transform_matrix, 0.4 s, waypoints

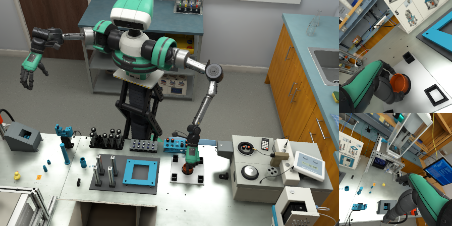R 573 -208 503, 0 0 -100, 100 0 0, 96, tips 15 -12 123, 21 106 124, 4 106 125, -13 107 122, -28 104 102. L 391 543 45, 0 1 -100, -93 -37 0, 34, tips 16 -12 124, 15 -78 125, 7 -45 63, -10 -42 56, -22 -42 51. Base. Camera 1394 840 1468, -66 -28 -70, -43 90 4
right matrix: 0.000 1.000 0.000 0.573 1.000 0.000 0.002 -0.208 0.002 0.000 -1.000 0.503; gripper: 0.096; thumb: 0.015 -0.012 0.123; index: 0.021 0.106 0.124; middle: 0.004 0.106 0.125; ring: -0.013 0.107 0.122; little: -0.028 0.104 0.102
left matrix: 0.370 -0.929 -0.004 0.391 -0.929 -0.370 0.011 0.543 -0.012 -0.001 -1.000 0.045; gripper: 0.034; thumb: 0.016 -0.012 0.124; index: 0.015 -0.078 0.125; middle: 0.007 -0.045 0.063; ring: -0.010 -0.042 0.056; little: -0.022 -0.042 0.051
base: 0.000 0.000 0.000

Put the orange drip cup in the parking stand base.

right matrix: 0.000 1.000 -0.001 0.573 1.000 0.000 0.001 -0.207 0.001 -0.001 -1.000 0.503
left matrix: 0.371 -0.929 -0.004 0.391 -0.929 -0.371 0.012 0.547 -0.013 -0.001 -1.000 0.043; gripper: 0.019; thumb: 0.016 -0.027 0.123; index: 0.017 -0.064 0.123; little: -0.022 -0.041 0.051
